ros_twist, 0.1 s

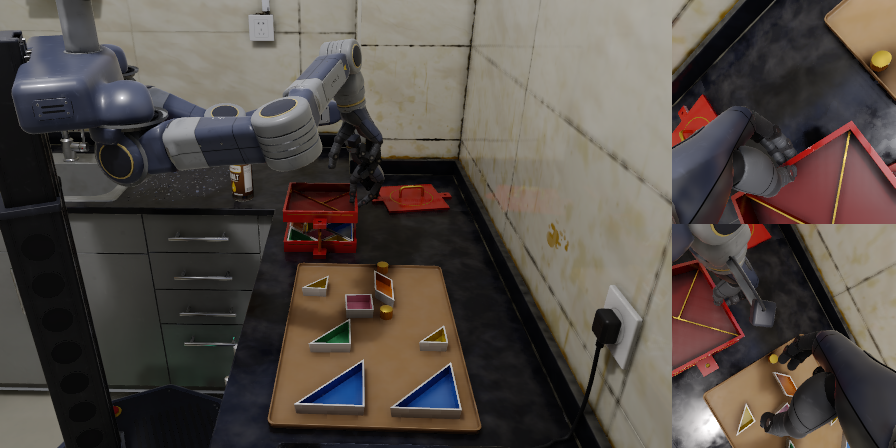R 515 -180 261, -38 0 -93, 93 0 -38, 63, tips 16 8 125, 24 86 125, 7 86 126, -10 40 66, -21 39 60. L 612 -33 105, -35 18 -92, -83 39 39, 3, tips 15 -37 124, 23 -55 125, 6 -56 125, -10 -43 56, -22 -42 51. Base. Camera 26 -1188 684, 37 81 -45, 91 -41 0

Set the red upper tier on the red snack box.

right_twist: {linear: {x: 0.000, y: 0.000, z: 0.000}, angular: {x: 0.00, y: 0.00, z: 0.00}}
right_gripper: {position: 0.063}
right_thumb: {thumb_x: 0.000, thumb_y: 0.000, thumb_z: 0.000}
right_index: {index_x: 0.000, index_y: 0.000, index_z: 0.000}
right_middle: {middle_x: 0.000, middle_y: 0.000, middle_z: 0.000}
right_ring: {ring_x: 0.000, ring_y: 0.000, ring_z: 0.000}
right_little: {little_x: 0.000, little_y: 0.000, little_z: 0.000}
left_twist: {linear: {x: -0.001, y: 0.002, z: -0.017}, angular: {x: 0.00, y: 0.00, z: 0.00}}
left_gripper: {position: 0.000}
left_thumb: {thumb_x: 0.000, thumb_y: 0.000, thumb_z: 0.000}
left_index: {index_x: 0.000, index_y: 0.000, index_z: 0.000}
left_middle: {middle_x: 0.000, middle_y: 0.000, middle_z: 0.000}
left_ring: {ring_x: 0.000, ring_y: 0.000, ring_z: 0.000}
left_little: {little_x: 0.000, little_y: 0.000, little_z: 0.000}
cmd_vel: {linear: {x: 0.000, y: 0.000}, angular: {z: 0.00}}
